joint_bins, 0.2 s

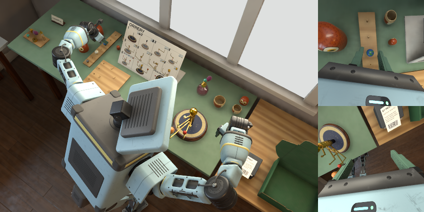R joints -3 133 31 106 127 -79 33, 447 -340 301, -1 0 -100, 0 -100 0, 110. L joints 79 84 -71 59 -69 52 -36, 463 735 66, 46 -2 -89, -4 -100 0, 41. Torso joints 437. Base. Camera -150 -503 1635, 32 35 -88, 76 -65 2

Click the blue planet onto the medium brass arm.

128 128 128 128 128 128 128 255 123 125 127 126 132 122 125 96 128 128 128 128
